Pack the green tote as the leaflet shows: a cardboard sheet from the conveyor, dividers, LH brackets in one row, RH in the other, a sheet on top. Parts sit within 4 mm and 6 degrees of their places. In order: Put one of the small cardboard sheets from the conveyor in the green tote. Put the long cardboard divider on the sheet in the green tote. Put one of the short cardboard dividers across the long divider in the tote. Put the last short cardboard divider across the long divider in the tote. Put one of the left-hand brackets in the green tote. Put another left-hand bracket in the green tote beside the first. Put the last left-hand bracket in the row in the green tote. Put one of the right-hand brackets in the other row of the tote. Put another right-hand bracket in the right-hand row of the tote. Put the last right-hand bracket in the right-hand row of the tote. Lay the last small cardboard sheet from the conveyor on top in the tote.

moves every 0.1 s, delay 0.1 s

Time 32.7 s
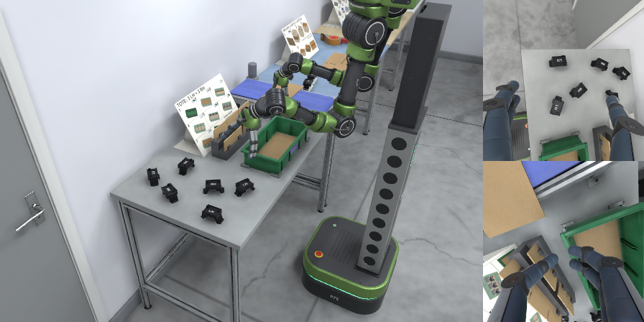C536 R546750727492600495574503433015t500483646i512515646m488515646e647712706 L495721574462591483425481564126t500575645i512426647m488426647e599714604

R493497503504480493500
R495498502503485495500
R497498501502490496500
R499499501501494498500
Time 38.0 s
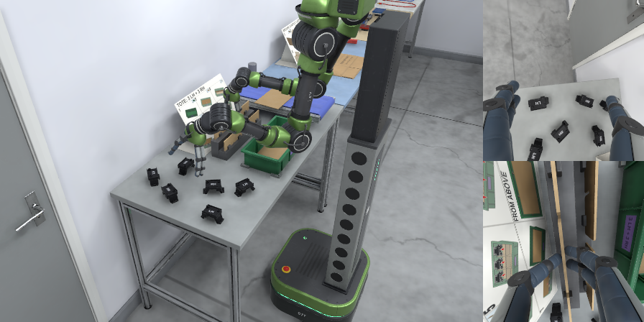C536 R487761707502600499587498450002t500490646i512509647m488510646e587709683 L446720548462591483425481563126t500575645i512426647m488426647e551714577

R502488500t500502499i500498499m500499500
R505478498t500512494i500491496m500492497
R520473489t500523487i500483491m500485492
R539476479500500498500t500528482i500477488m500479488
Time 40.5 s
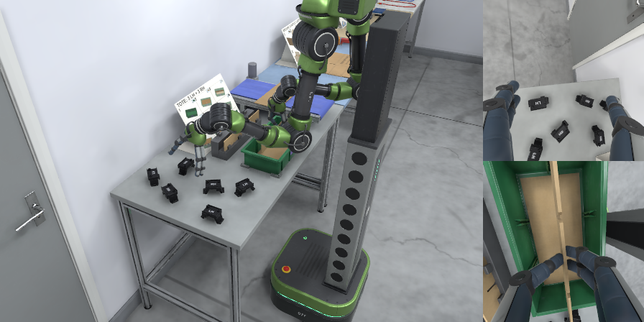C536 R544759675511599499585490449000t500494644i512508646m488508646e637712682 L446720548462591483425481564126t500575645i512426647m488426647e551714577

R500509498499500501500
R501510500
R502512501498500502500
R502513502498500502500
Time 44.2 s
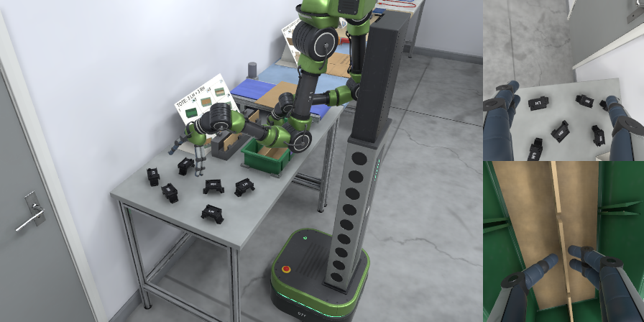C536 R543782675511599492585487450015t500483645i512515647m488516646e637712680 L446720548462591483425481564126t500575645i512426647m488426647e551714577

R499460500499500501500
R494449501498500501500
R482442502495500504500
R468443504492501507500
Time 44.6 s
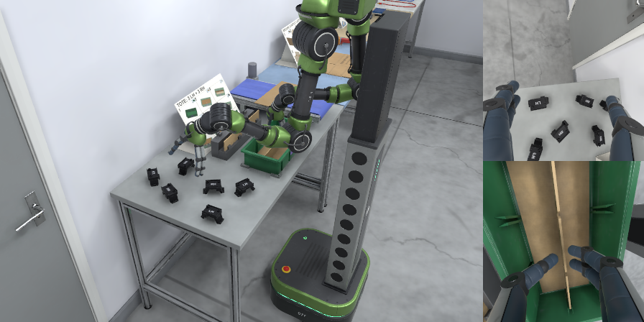C536 R541767675509599490586487450015t500483645i512515647m488516646e637712680 L447720548462591483425481564126t500575645i512426647m488426647e551714577

R452455507488500510500
R440469509486500513500
R433486510484500515500
R433498510484501516500
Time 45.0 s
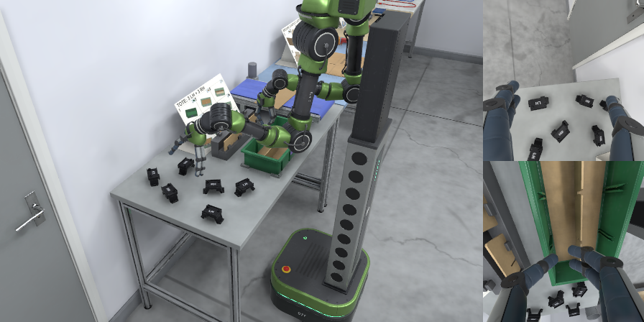C536 R525755677498597477587491451015t500483645i512515647m488516646e628714678 L447720548462591483425481563126t500575645i512426647m488426647e551714577

R440509509485501514500
R450515508488501512500
R464517506491500509500
R477514504494500507500
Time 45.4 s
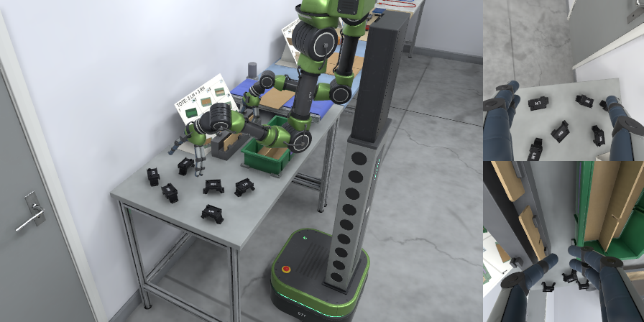C536 R504758680483591462588496452015t500483645i512515647m488516646e615714678 L446721548462591483425481564126t500575645i512426647m488426647e551714577

R488509502
hold
hold
hold
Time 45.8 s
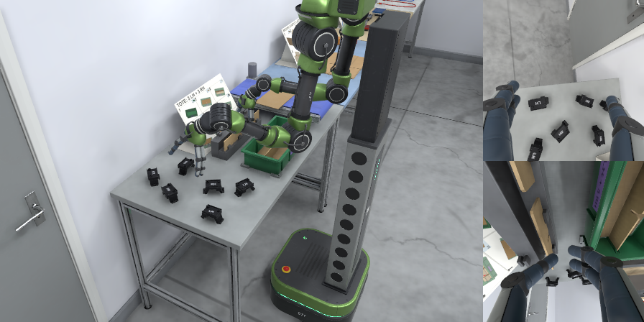C536 R499761680479588458588498452015t500483645i512515647m488516646e611714679 L447720548462591483425481563126t500575645i512426647m488426647e551714577

R496504504
R489509508500501501500
R484514512499501501500
R482517513
R487519510
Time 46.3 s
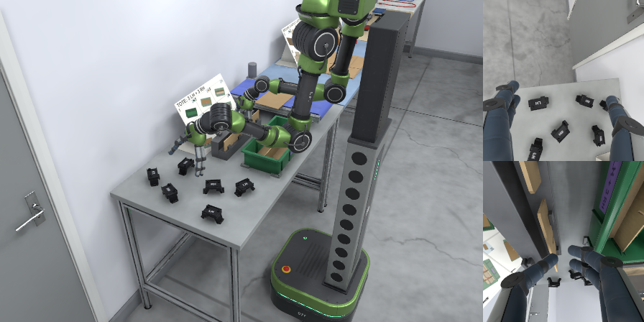C536 R496763682478588458588498452015t500483645i512515647m488516646e608714680 L447720548462591483425481563126t500575645i512426647m488426647e551714577

R493521506
R498520503
R501517501
hold
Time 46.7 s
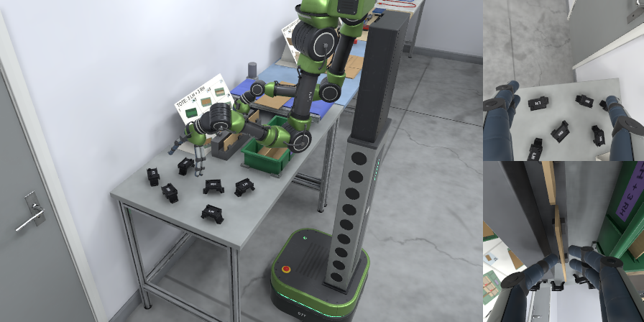C536 R492770685478588458587498451015t500483645i512515647m488516646e604713681 L446721548462591483425481564126t500575645i512426647m488426647e551714577

R501504500
R501501500
hold
hold
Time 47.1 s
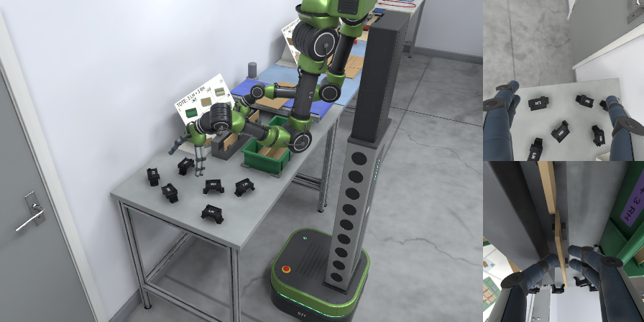C536 R492773685478588458587498451015t500483645i512515647m488516646e604713681 L446720548462591483425481563126t500575645i512426647m488426647e551714577

Rt500504500i500496500m500497500
Rt500505500i500495500m500496500
Ri500495500m500496500
Rt500505500i500495500m500496500
Rt500505500i500495500m500496500
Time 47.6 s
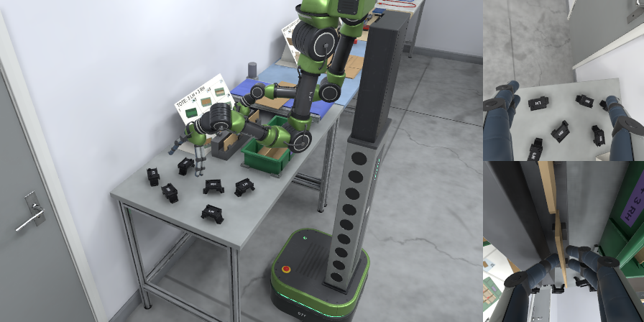C536 R492773685478588458587499451007t500487645i512511647m488513646e604713681 L446720548462591483425481564126t500575645i512426647m488426647e551714577

Rt500505500i500495500m500496500
R501498500t500501500i500499500m500496500
R501489500t500502499i500498499m500499500
R501478500t500512494i500490495m500492496
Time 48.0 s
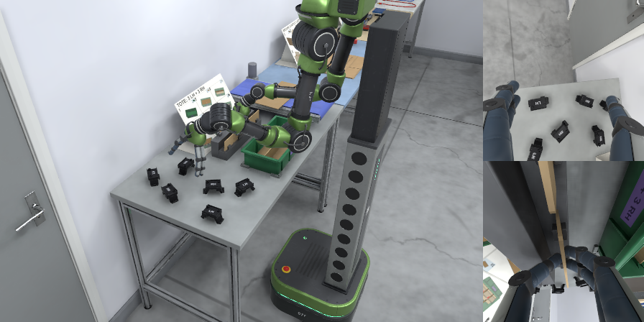C536 R492773685478588458587499451001t500490646i512508647m488509647e604713681 L446720548462591483425481564126t500575645i512426647m488426647e551714577

R502464500t500522487i500482491m500485492
R504456501500502500500t500528482i500477487m500479488
R513461500501508498500t500526483i500477488m500480489
R524471500502515496500t500525485
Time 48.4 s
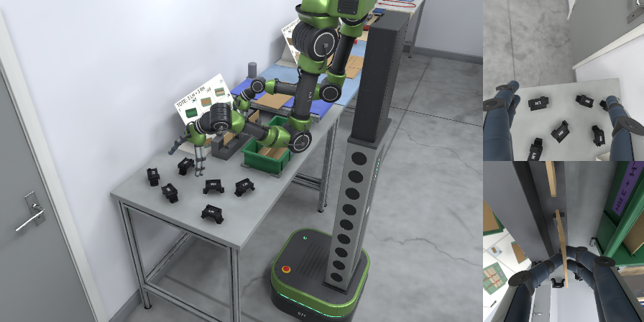C536 R492763685477588458587499451000t500493644i512507646m488508646e605713681 L446720548462591483425481564126t500575645i512426647m488426647e551714577

R538482499503523493500
R547488499503529492500
R554492499503534492500
R556494499503537493500
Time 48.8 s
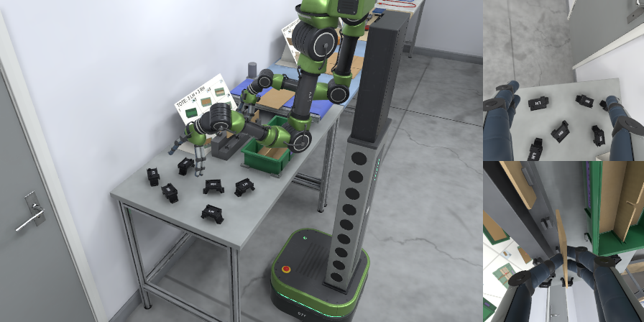C536 R503755685475591466573495432000t500493644i512507646m488508646e615714678 L446721548462591483425481563126t500575645i512426647m488426647e551714577

R557496499503538495500
R557498500503539496500
R558500500502539497500
R557501500501539499500
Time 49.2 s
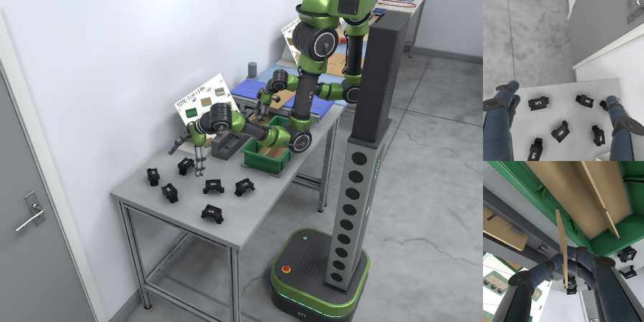C536 R521754684469593481537494407000t500493644i512507646m488508646e631713678 L447720548462591483425481563126t500575645i512426647m488426647e551714577

R557502500501538500500
R556504500500537501500
R552505500500534502500
R546505500500530503500
